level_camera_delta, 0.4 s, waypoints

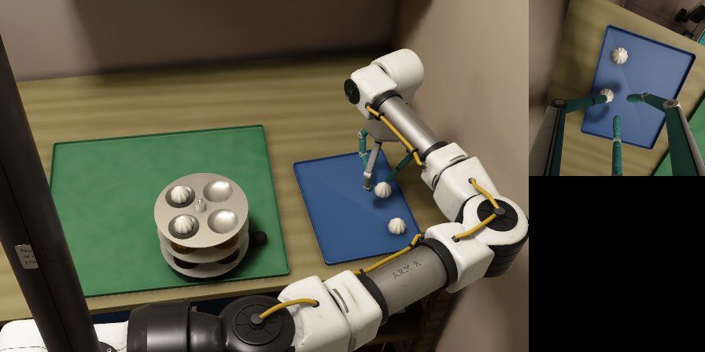R 246 1093 922, 0 100 -1, -100 0 0, 44, tips 0 -28 199, 25 14 199, -25 14 200. Base. Camera 1164, 0 76 65, 100 -1 0

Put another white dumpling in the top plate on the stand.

R523510508501500499499t500500500i500499500m500500500 B500500500
